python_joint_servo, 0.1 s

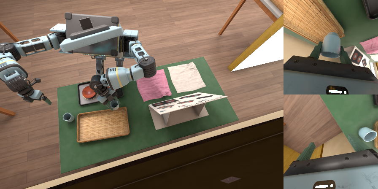R joints 148 51 -97 97 -80 95 -131, 562 -301 132, 10 -1 -99, 7 100 -1, 110. L joints 153 27 -106 107 84 -101 126, 549 184 125, 35 45 -82, -78 62 0, 53. Torso joints 249. Base. Camera 841 342 999, -40 2 -91, -6 100 4
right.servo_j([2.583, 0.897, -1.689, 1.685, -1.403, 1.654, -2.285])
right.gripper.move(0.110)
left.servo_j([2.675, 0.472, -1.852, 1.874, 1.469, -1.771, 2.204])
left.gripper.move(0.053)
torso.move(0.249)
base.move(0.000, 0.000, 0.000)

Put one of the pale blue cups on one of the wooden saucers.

right.servo_j([2.582, 0.897, -1.689, 1.686, -1.404, 1.653, -2.285])
left.servo_j([2.677, 0.391, -1.806, 1.937, 1.496, -1.760, 2.226])
left.gripper.move(0.034)
